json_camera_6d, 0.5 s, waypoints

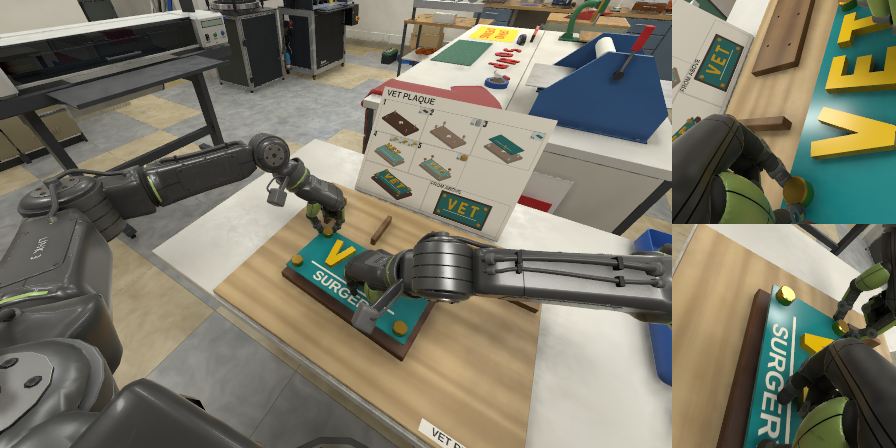R 49 140 509, 0 71 71, -60 -56 57, 20, tips 16 22 125, 15 70 126, 6 44 75, -10 40 66, -21 39 60. L -20 10 641, 0 71 71, -100 5 -6, 6, tips 15 -32 123, 15 -62 125, 7 -45 63, -10 -42 56, -22 -41 51. Base. Camera 528, 0 -71 -70
{"right": {"position": [0.049, 0.140, 0.509], "rotation": [-0.798, 0.427, -0.426, -0.603, -0.561, 0.567], "gripper": 0.020, "thumb": [0.016, 0.022, 0.125], "index": [0.015, 0.070, 0.126], "middle": [0.006, 0.044, 0.075], "ring": [-0.010, 0.040, 0.066], "little": [-0.021, 0.039, 0.060]}, "left": {"position": [-0.020, 0.010, 0.641], "rotation": [0.079, 0.707, -0.703, -0.997, 0.054, -0.057], "gripper": 0.006, "thumb": [0.015, -0.032, 0.123], "index": [0.015, -0.062, 0.125], "middle": [0.007, -0.045, 0.063], "ring": [-0.010, -0.042, 0.056], "little": [-0.022, -0.041, 0.051]}, "base": [0.000, 0.000, 0.000]}

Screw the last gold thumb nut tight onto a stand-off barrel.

{"right": {"position": [0.051, 0.152, 0.518], "rotation": [-0.800, 0.427, -0.422, -0.600, -0.563, 0.569], "gripper": 0.019, "thumb": [0.017, 0.026, 0.125], "index": [0.014, 0.075, 0.126], "middle": [0.006, 0.044, 0.075], "ring": [-0.010, 0.040, 0.067], "little": [-0.021, 0.039, 0.060]}, "left": {"position": [-0.021, 0.009, 0.643], "rotation": [0.083, 0.708, -0.701, -0.997, 0.059, -0.059], "gripper": 0.000, "thumb": [0.020, -0.070, 0.104], "index": [0.023, -0.023, 0.102], "middle": [0.007, -0.045, 0.063], "ring": [-0.011, -0.042, 0.056], "little": [-0.021, -0.041, 0.052]}, "base": [0.000, 0.000, 0.000]}
